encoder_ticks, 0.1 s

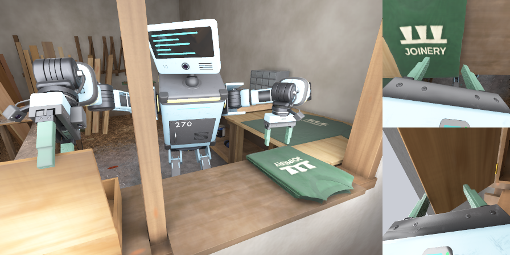R joints 139 28 -87 38 -87 65 -92, 800 -331 308, 69 15 -71, -69 -15 -71, 81. L joints 140 63 -95 116 103 -98 53, 446 310 148, 0 1 -100, -1 -100 -1, 78. Torso joints 351. Base. Camera 1113 -136 477, -93 12 -34, 14 99 -3
3629,2370,1059,2476,1054,2783,996,81,3638,2764,972,3369,3216,935,2649,78,351,0,0,2048

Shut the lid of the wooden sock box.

3637,2412,1054,2553,1044,2788,1035,60,3638,2764,972,3369,3217,935,2650,78,351,0,0,2048
